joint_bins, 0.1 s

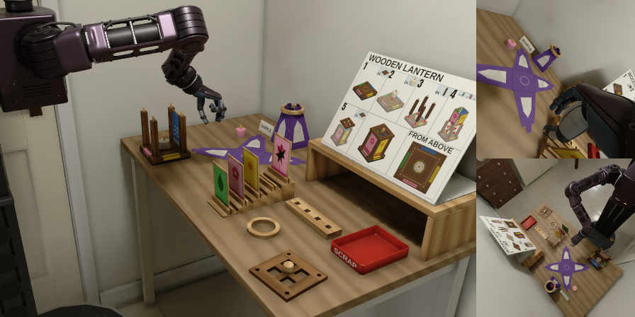R joints 101 20 -127 104 -130 69 -79, 534 -61 995, 3 -19 -98, 100 -5 4, 26, tips 12 20 104, 20 59 105, 5 59 105, -9 34 55, -18 32 50. Torso joints 760. Base. Camera -144 -1269 1512, 49 76 -42, 84 -54 1

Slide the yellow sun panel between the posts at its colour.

132 137 122 130 127 124 121 84 128 128 128 128 128 128 128 128 128 128 128 128 128 128 128 126 128 128 128
